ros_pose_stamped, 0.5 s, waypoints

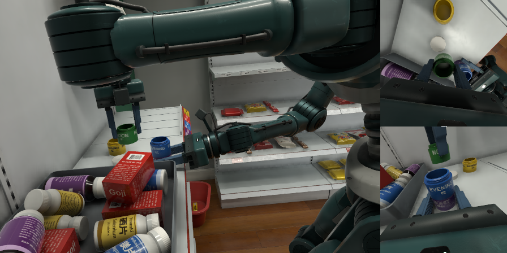R 426 219 898, 76 62 -17, 63 -77 0, 48. L 489 260 979, 0 -1 -100, -53 -85 0, 48. Base. Camera -26 646 1202, 59 -73 -34, -80 -60 -8
right_pose: {position: {x: 0.4258, y: 0.2193, z: 0.8980}, orientation: {x: -0.720, y: -0.257, z: -0.607, w: 0.216}}
right_gripper: {position: 0.0481}
left_pose: {position: {x: 0.4888, y: 0.2596, z: 0.9792}, orientation: {x: 0.962, y: -0.274, z: 0.002, w: 0.003}}
left_gripper: {position: 0.0482}
base: {forward: 0.0000, left: 0.0000, turn_left: 0.000}

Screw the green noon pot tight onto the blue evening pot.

right_pose: {position: {x: 0.4261, y: 0.2199, z: 0.8981}, orientation: {x: -0.720, y: -0.257, z: -0.607, w: 0.217}}
right_gripper: {position: 0.0384}
left_pose: {position: {x: 0.4628, y: 0.2275, z: 0.9942}, orientation: {x: 0.971, y: 0.238, z: -0.004, w: 0.005}}
left_gripper: {position: 0.0408}
base: {forward: 0.0002, left: 0.0000, turn_left: -0.001}
